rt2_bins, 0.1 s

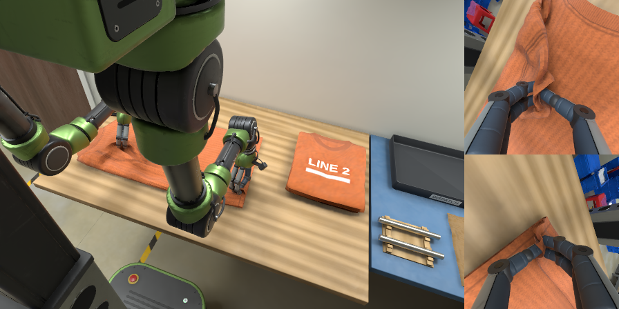R 403 -256 38, -57 0 -82, -77 36 53, 0, tips 0 -6 143, 12 7 145, -12 9 145. L 434 235 49, -49 -1 -87, 75 50 -42, 0, tips 0 6 142, 12 -10 146, -12 -9 145. Base. Camera -186 -394 843, 67 19 -72, 33 -94 6

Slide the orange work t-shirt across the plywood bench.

0 130 128 127 128 127 128 255 128 128 128 128 128 128 128 128 128 131 130 126 128 130 128 255 128 128 128 128 128 128 128 128 128 128 128 128
